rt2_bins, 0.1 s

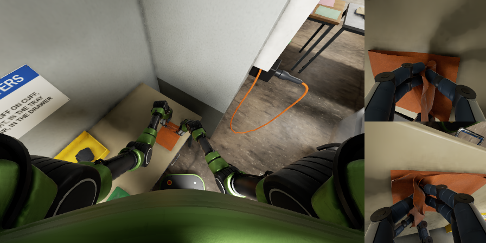R 481 29 856, -6 52 -85, -97 19 18, 0, tips 0 -11 143, 12 7 145, -12 6 146. L 544 127 854, -29 15 -95, 75 -58 -32, 0, tips 0 7 143, 12 -9 146, -12 -9 144. Base. Head 0 63. Camera 97 0 1784, 45 0 -89, 0 -100 0

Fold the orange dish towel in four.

0 129 128 128 126 125 127 169 128 126 127 128 131 127 128 131 127 128 128 129 125 126 128 162 128 131 128 128 124 128 128 123 128 128 128 128 128 128
